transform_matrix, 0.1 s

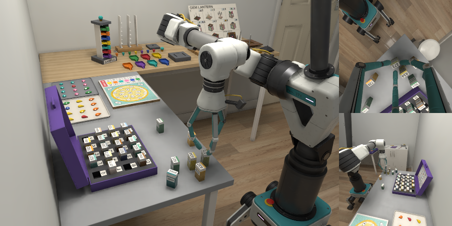R 497 -37 68, 0 0 -100, 98 22 0, 30, tips 0 -22 199, 18 11 199, -19 10 200. Base. Camera 947 534 594, -42 -76 -49, -88 47 3
matrix: -0.216 0.976 -0.003 0.497 0.976 0.216 0.002 -0.037 0.002 -0.003 -1.000 0.068; gripper: 0.030; thumb: 0.000 -0.022 0.199; index: 0.018 0.011 0.199; middle: -0.019 0.010 0.200
base: 0.000 0.000 0.000

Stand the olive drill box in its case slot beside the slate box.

matrix: -0.195 0.981 -0.003 0.498 0.981 0.195 -0.002 -0.037 -0.001 -0.004 -1.000 0.048; gripper: 0.027; thumb: 0.000 -0.020 0.199; index: 0.016 0.009 0.199; middle: -0.016 0.009 0.200
